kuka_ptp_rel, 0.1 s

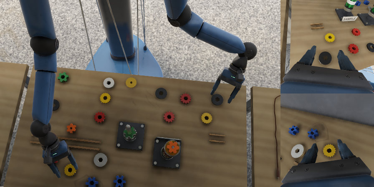R joints 5 22 54 37 -38 128, 698 -191 62, 67 31 -67, 42 -91 0, 66. L joints 64 6 78 48 -88 83, 393 486 70, 65 -36 -67, -48 -88 0, 72. Torso joints 783. Base. Camera 733 128 1220, -30 0 -95, 2 100 -1

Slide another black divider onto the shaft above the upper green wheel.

R: PTP_REL {A1 -0.03, A2 -0.03, A3 0.06, A4 -0.07, A5 0.00, A6 0.08}
L: PTP_REL {A1 0.12, A2 0.16, A3 -0.72, A4 0.19, A5 0.37, A6 -0.30}
